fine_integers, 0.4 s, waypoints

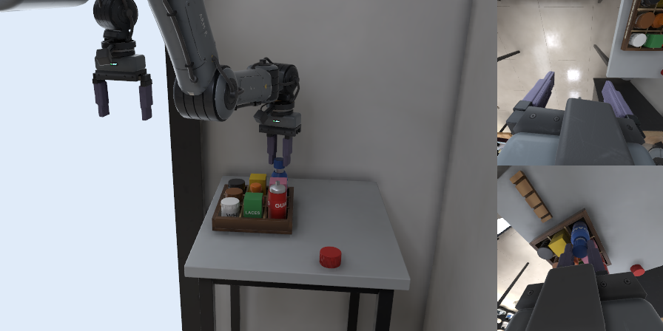R 548 -317 128, 0 0 -100, -14 -99 0, 28. L 320 -21 288, 0 0 -100, 0 -100 0, 94. Base. Camera -601 -572 555, 90 26 -35, 28 -96 0
54766,-31719,12773,31295,-2234,-22,2832,31977,-2125,28785,-31411,-6,8,9400,0,0,0

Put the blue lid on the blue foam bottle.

54776,-31765,11627,31295,-2234,-22,2441,31961,-2131,28787,-31411,-5,5,9400,0,1,1
